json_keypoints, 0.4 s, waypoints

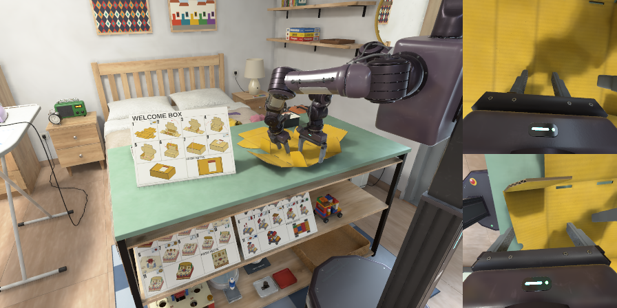R 393 37 50, 4 0 -100, 100 1 4, 110. L 557 44 18, 1 -43 -90, -100 -2 0, 49. Base. Camera -313 929 613, 75 -49 -45, -55 -83 -2
{"right": {"points": [387.9, 37.4, 169.6, 328.0, 36.2, 47.0, 457.8, 38.1, 52.5]}, "left": {"points": [556.1, 96.2, 126.0, 522.8, 43.7, 17.7, 592.0, 44.8, 18.0]}, "base": [0.0, 0.0, 0.000]}

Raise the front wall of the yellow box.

{"right": {"points": [372.2, 37.5, 140.1, 313.9, 36.7, 16.7, 443.7, 38.0, 23.9]}, "left": {"points": [552.5, 95.1, 114.9, 517.8, 43.3, 6.6, 587.6, 44.3, 6.3]}, "base": [0.2, 0.0, 0.000]}
